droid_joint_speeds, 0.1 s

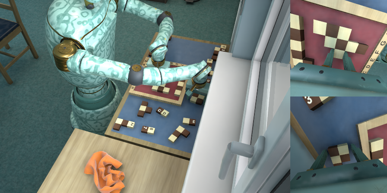R joints 96 1 -91 36 117 -99 -18, 667 -79 18, 0 0 -100, -99 11 0, 75. L joints 82 11 -79 101 113 -125 39, 447 -7 30, 0 0 -100, -100 0 0, 28. Torso joints 213. Base. Camera 756 -946 1100, -25 58 -78, 94 33 -5

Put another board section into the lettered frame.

[0.00, 0.01, 0.00, 0.02, 0.00, 0.00, 0.01, 0.68, 0.01, -0.01, -0.01, 0.00, 0.00, 0.00, 0.01, 0.61, 0.000, 0.000, 0.000, 0.00]
